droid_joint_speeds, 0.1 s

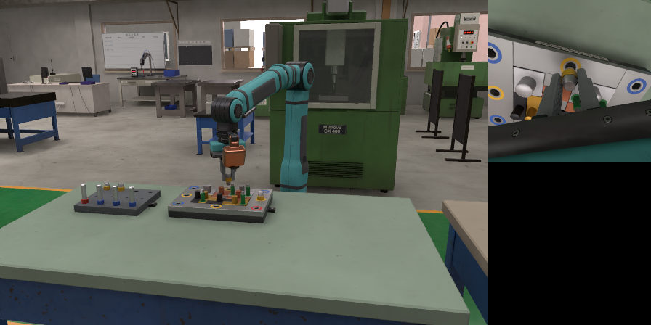R joints 10 -8 111 0 77 -47, 557 -86 931, 0 0 -100, -61 79 0, 21. Camera 1772 459 1331, -90 -36 -26, -37 93 -1

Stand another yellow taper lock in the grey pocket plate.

[0.00, 0.00, 0.00, 0.00, 0.00, 0.00, 0.83]
